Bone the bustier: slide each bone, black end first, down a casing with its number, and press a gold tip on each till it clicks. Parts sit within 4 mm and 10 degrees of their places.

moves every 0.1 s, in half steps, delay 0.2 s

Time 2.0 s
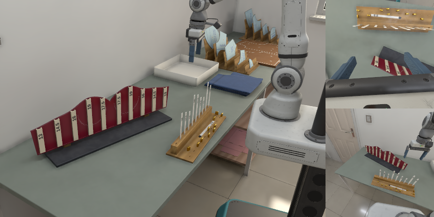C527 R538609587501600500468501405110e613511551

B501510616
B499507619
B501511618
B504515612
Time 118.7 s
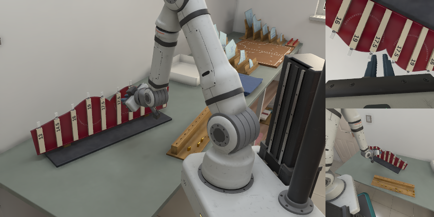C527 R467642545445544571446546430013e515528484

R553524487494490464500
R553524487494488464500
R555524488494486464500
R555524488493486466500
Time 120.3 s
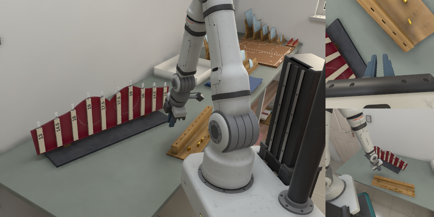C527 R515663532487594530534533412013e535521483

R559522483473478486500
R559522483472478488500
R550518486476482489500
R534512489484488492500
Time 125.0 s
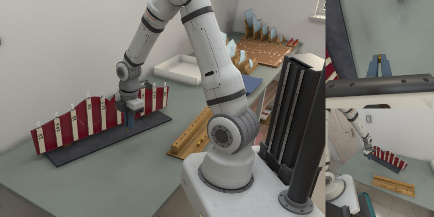C527 R472654509501600500570500428006e515523472

R395472473499502502500
R395472473
R397472474500502500500
R397474474498502499500
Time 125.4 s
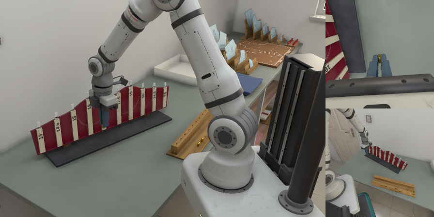C527 R449648504500600501569500428006e506526468

R395472473
R397472474499502502500
R396474477
R397476484
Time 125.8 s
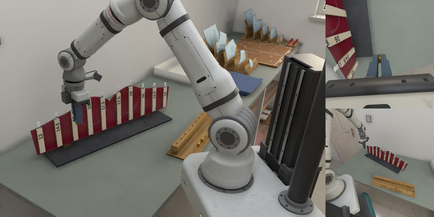C527 R427642498501600500568499427006e496531466

R406484500
R418490515499502502500
R437496526
R455500531
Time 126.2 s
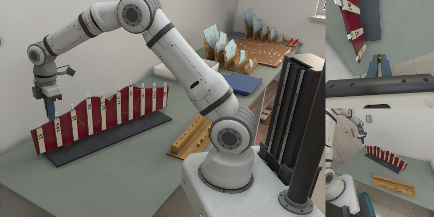C527 R406637495501600500567500426006e484541465

R477502522
hold
hold
hold
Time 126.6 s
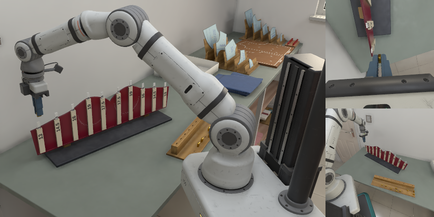C527 R396637501500600500567500425006e478550469

R490510511
R482520521
R482528521
R488528515500498500500
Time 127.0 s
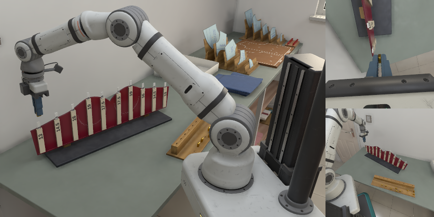C527 R395637501500600500567500425006e477550469

R495526507
R499526504
R500522500
R500516500
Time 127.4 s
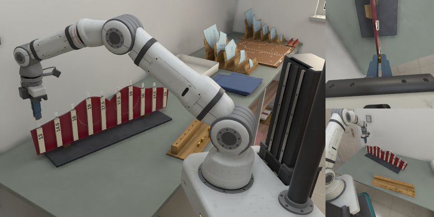C527 R392643505500600500567500426006e474556472

R500510500
hold
hold
R501502498
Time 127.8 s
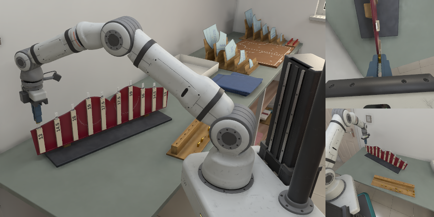C527 R392647505500600500567500426006e473558472

R501502498
R501508498
R500518500500502500500
R500524500
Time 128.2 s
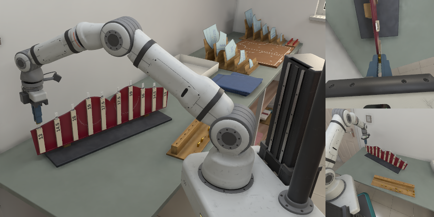C527 R392647505500600500567500426006e473558472

R501528498
R501520498
hold
R501520498499502497500
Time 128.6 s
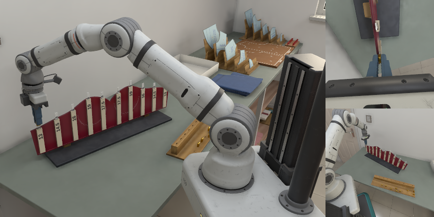C527 R392649505499600501567501425006e472558472

hold
hold
R500516500499500497510
R500510500499500497509
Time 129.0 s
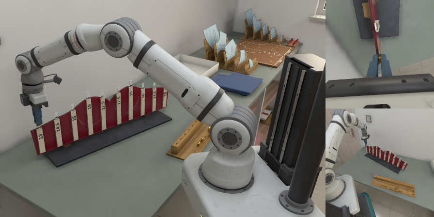C527 R392649505499600501566501425006e472558472

R500508500
R500496500
hold
R500494500
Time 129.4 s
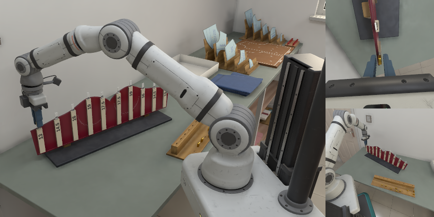C527 R392650505501600500566500425015e472559472

R500498500
R500492500500500500507
R500470500
R505452498
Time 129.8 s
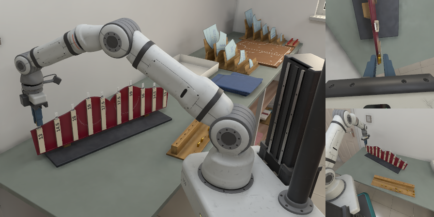C527 R392649505501600500566500425015e472559472

R529450479500498500500
R556464463500494500500
R585486471500492500500
R601506492500492500500
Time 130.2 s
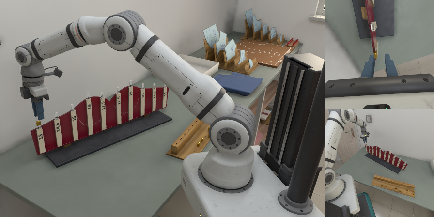C527 R396641502500600500567500426022e475553470

R608516513500492500500
R606520523500492500500
R607522528500494500500
R606522530500494500500
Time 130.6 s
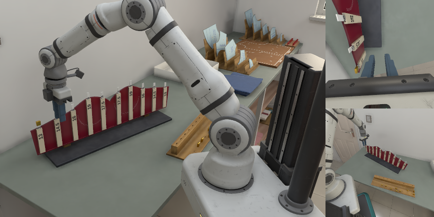C527 R417642501500600500571501430022e488538468

R604522529501492498500
R604522529501492498500
R604522529501492498500
R606522530500494500500
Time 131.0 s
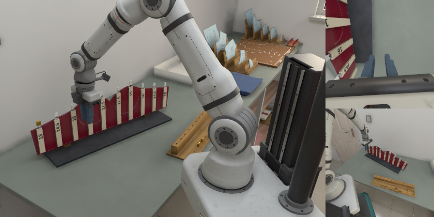C527 R439647507500600500575501434022e500530470

R606522530500494500500
R604522529501492498500
R604522529501492498500
R605522527501492498500
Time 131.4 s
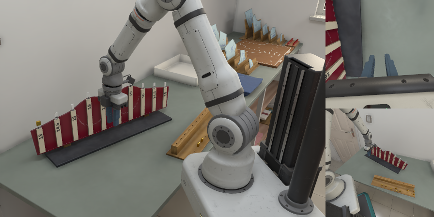C527 R462652513499600500578501438022e510526473

R607522528501494498500
R606522530501494498500
R604522529501492498500
R604522529500492500500
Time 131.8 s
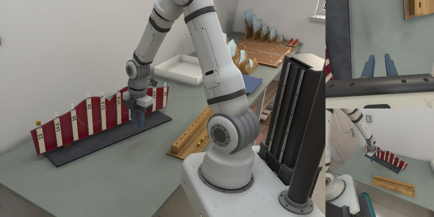C527 R484657518500600500582500442022e518523477

R605522527500494500500
R606522530501494498500
R606522530501492498500
R606524530501492498500
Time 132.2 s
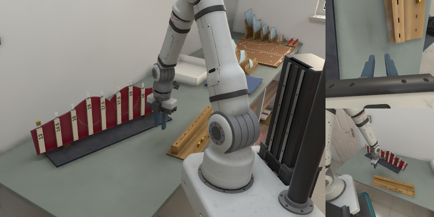C527 R507662524499600500584500446022e528523483

R606522530501492498500
R602522528501494498500
R593520525501494498500
R580518520501494498500
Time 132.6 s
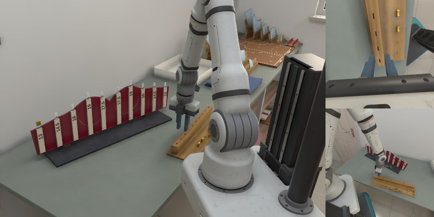C527 R529666530500600500587500452022e538524490

R552512514
R529506508
hold
hold
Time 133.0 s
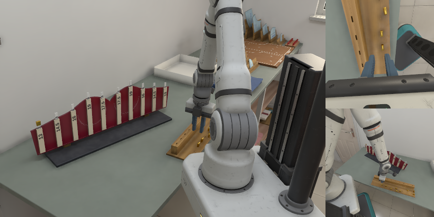C527 R543670534500600500589500454022e546527495

R499500502
hold
R500502500
R503520497500498500500
R505540493500496500500
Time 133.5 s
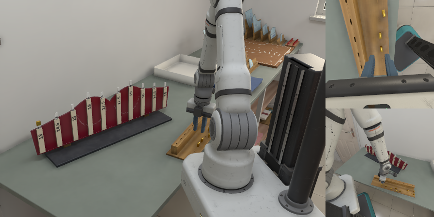C527 R544670534500600500589500454022e547527496

R505546493
R504542495500498500500
R503538497
R500534500
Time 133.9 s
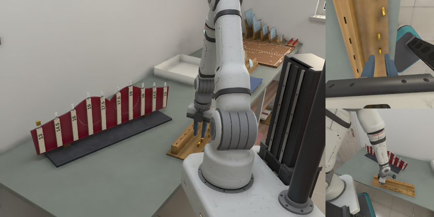C527 R545676533500600500590500456022e547531501

R500530500
R500526500
R500518500
hold
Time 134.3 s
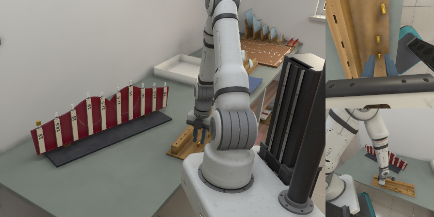C527 R545684533500600500590500456022e547536508

hold
R501498498500500500478
hold
R500500500
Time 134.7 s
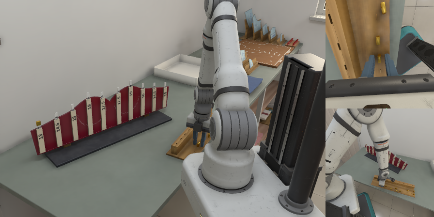C527 R545686533500600500590500456022e547538510

hold
hold
hold
hold
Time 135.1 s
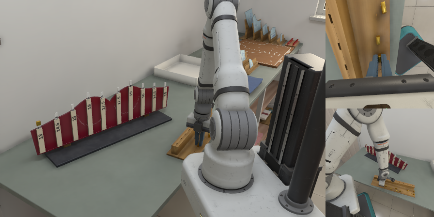C527 R545686533500600500590500456006e547538509

hold
R500474500
R496448501
R479424494
R457418489500502500500
R430432483500506500500
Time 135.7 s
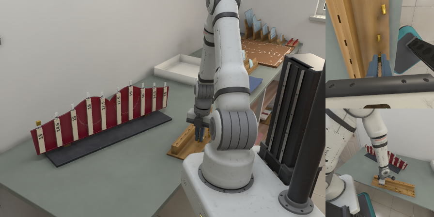C527 R544679533500600500590500456006e547534505

R409454480500508500500
R397466478499508502500
R396470475499508502500
R397470474499508502500
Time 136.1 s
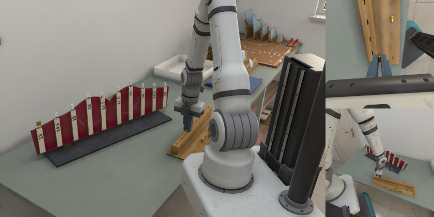C527 R529666529501600501588500453006e540525491

R398470476497508501500
R397470478499508502500
R396470477499508502500
R396470475499508502500
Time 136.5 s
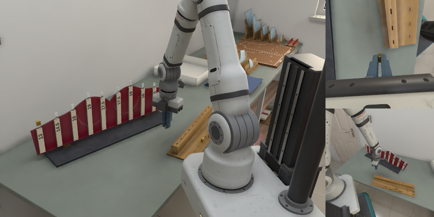C527 R507659524501600500585500447006e531522483

R396470475499508502500
R398470476499510502500
R398470476497510501500
R396470475497508501500
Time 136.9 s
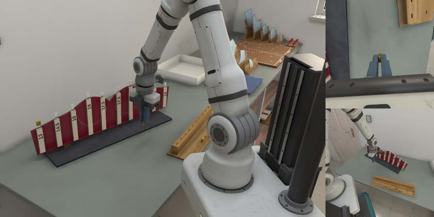C527 R485653519500600501582500442006e523521476

R396470475500508500500
R398468476500508500500
R398468476499508502500
R398470476499508502500
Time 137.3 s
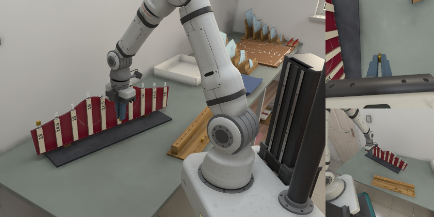C527 R464646514501600500578500437006e515523472

R398470476499508502500
R399470474500508500500
R400470477500508500500
R399472481499508502500
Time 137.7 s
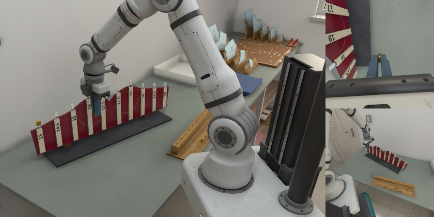C527 R442640509500600500574500432006e506526470

R398474489499508502500
R408482503499508502500
R422488517500508500500
R441496528500506500500
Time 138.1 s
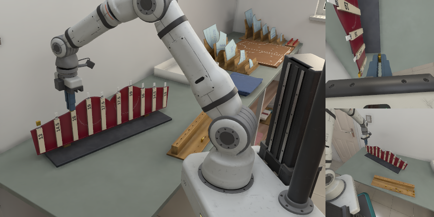C527 R420634506500600500570500428006e495533469

R458500529
R478502520499502502500
hold
hold
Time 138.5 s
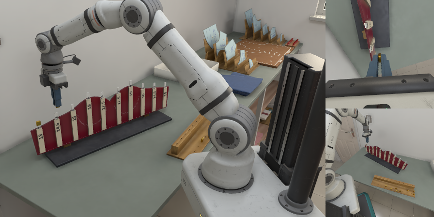C527 R409633511501600500567499426006e486542472

hold
R492510512
R483518524500498500500
R481528523
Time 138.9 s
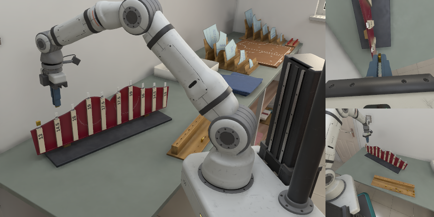C527 R408633512500600500566500425006e486542473

R486528514502498501500
R495526507
R499524504
R500522500
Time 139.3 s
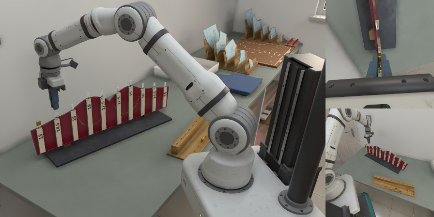C527 R405639516500600500567500426006e482548476

R500518500
hold
R502504501
hold
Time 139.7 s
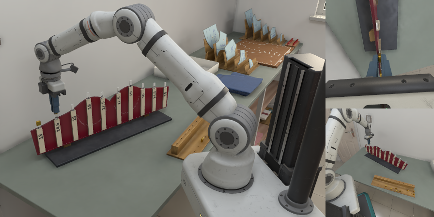C527 R405643516500600501567501426006e481549476

hold
R500512500
R500520500
R500526500498502499500
R503526499
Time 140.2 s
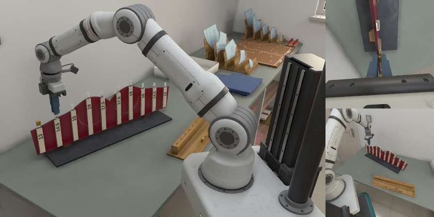C527 R405644516500600501567501426006e481550477

R500524500
hold
R500518500
hold
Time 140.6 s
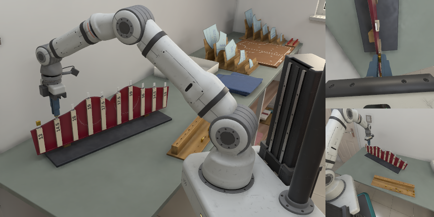C527 R405645516499600500567501426006e480550477

R503518499501500498510
R500514500501500498509
R500508500
R500494500
R503488499
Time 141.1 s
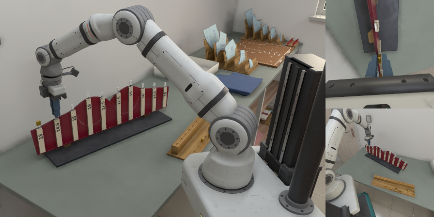C527 R405647516500600501567500426014e480551477

R500494500
hold
R500496500
R500492500500500500507
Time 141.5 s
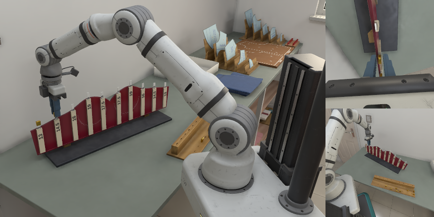C527 R405646516500600501567500426015e480550477

R500470500
R506452496
R532450477500498500500
R560466462500496500500
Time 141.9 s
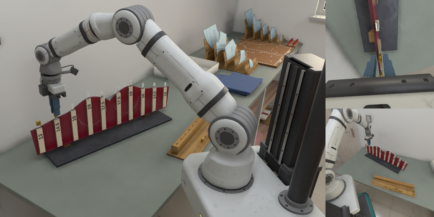C527 R405643516500600500567500426016e481550476

R589488472500494500500
R604510495498492499500
R609522516498492499500
R608526526500492500500
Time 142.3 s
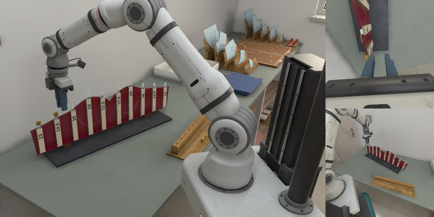C527 R416636511500600501569501427022e490538472

R607526528501492498500
R609528528501492498500
R606528530500492500500
R606526530500492500500
